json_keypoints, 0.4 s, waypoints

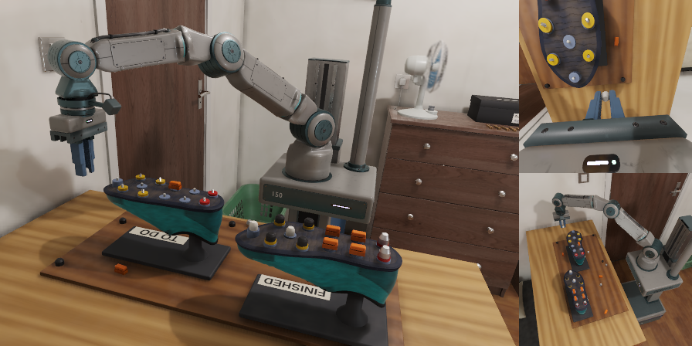R 608 -387 1037, -1 0 -100, 100 5 -1, 14. Base. Camera 1203 183 1334, -89 -27 -36, -31 95 6
{"arm": {"points": [608.4, -387.1, 1157.4, 590.6, -388.2, 1037.6, 624.8, -386.6, 1037.3]}, "base": [0.0, 0.0, 0.000]}

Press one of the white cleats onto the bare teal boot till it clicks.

{"arm": {"points": [545.2, -360.8, 1163.9, 534.0, -361.1, 1044.0, 554.2, -360.1, 1043.8]}, "base": [-0.1, 0.0, 0.000]}
